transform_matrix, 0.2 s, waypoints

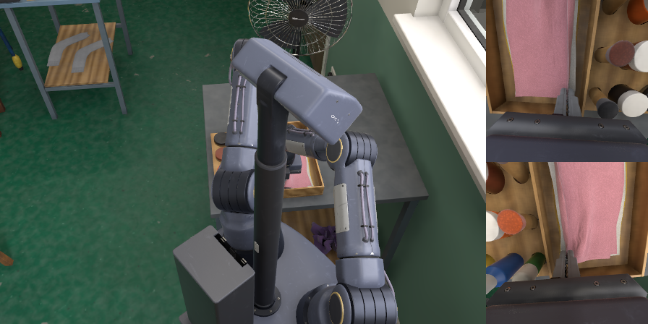R 312 302 34, 5 7 -100, 83 -56 0, 2. L 431 486 34, -4 -6 -100, -83 56 0, 2. Base. Camera -377 -358 1238, 41 51 -76, 77 -64 -1
right matrix: 0.562 0.825 0.053 0.312 0.822 -0.565 0.073 0.302 0.090 0.002 -0.996 0.034; gripper: 0.002
left matrix: -0.563 -0.825 -0.044 0.431 -0.823 0.565 -0.063 0.486 0.077 0.000 -0.997 0.034; gripper: 0.002
base: 0.000 0.000 0.000

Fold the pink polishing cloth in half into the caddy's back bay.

right matrix: 0.562 0.825 0.052 0.312 0.822 -0.565 0.073 0.302 0.090 0.002 -0.996 0.034; gripper: 0.022
left matrix: -0.563 -0.825 -0.044 0.431 -0.823 0.565 -0.063 0.486 0.077 0.001 -0.997 0.034; gripper: 0.022
